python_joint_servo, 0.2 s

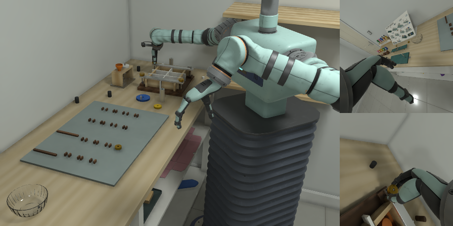R joints -28 63 37 75 64 -94 109, 131 -799 87, 4 3 -100, -40 -91 -4, 23, tips 13 22 105, 20 57 106, 5 57 106. L joints 72 88 -44 113 108 -93 73, 484 314 361, 0 0 -100, -100 0 0, 81, tips 13 10 103, 18 -89 104, 3 -90 105. Torso joints 293. Base. Camera 898 1032 828, -38 -79 -48, -91 42 2
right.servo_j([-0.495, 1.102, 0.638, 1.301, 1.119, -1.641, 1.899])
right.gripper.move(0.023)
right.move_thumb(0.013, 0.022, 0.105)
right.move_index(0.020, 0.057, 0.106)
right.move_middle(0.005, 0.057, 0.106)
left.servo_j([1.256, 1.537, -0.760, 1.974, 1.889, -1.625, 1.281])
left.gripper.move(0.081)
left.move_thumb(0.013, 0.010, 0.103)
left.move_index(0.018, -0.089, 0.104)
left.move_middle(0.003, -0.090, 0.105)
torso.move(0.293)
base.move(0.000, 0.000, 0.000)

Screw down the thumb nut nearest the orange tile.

right.servo_j([-0.418, 1.138, 0.587, 1.231, 1.177, -1.795, 2.122])
right.gripper.move(0.007)
right.move_thumb(0.014, 0.036, 0.101)
right.move_index(0.019, 0.050, 0.104)
right.move_middle(0.005, 0.051, 0.104)
left.servo_j([1.257, 1.538, -0.760, 1.973, 1.890, -1.626, 1.280])
